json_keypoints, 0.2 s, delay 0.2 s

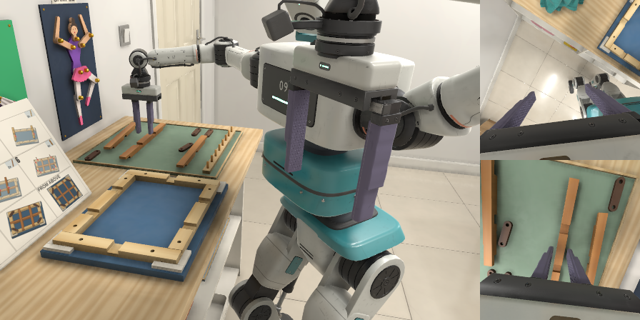R 301 -664 57, 0 0 -100, 80 -60 0, 35. L 301 322 313, 0 0 -100, 0 -100 0, 128. Base. Camera 602 649 537, -43 -80 -41, -89 46 3
{"right": {"points": [301.3, -664.2, 176.5, 279.0, -647.3, 56.6, 323.1, -680.0, 56.4]}, "left": {"points": [300.4, 322.2, 432.9, 300.7, 248.1, 312.9, 300.5, 396.1, 312.8]}, "base": [0.0, 0.0, 0.000]}

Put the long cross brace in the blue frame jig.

{"right": {"points": [301.4, -667.1, 168.6, 279.7, -649.9, 48.6, 322.8, -684.0, 48.6]}, "left": {"points": [300.2, 322.3, 432.8, 300.5, 248.3, 312.9, 300.3, 396.3, 312.8]}}
